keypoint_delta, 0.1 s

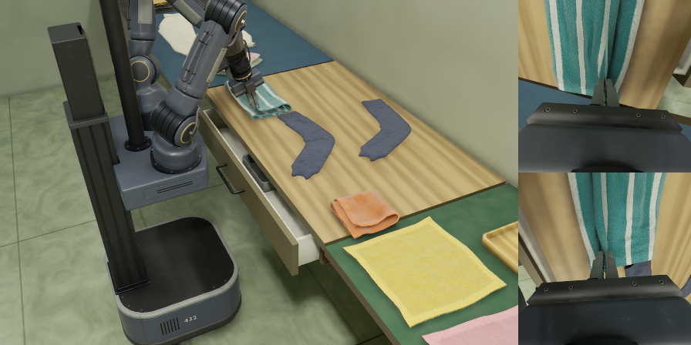R -45 853 1591, 27 95 13, 88 -30 37, 3. L -127 853 1791, 28 95 11, -88 30 -37, 3. Base. Camera 1032, -2 59 81, 100 4 0

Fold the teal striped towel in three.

R497505500475509484533488509 L499504499471511491529490515 B500500500
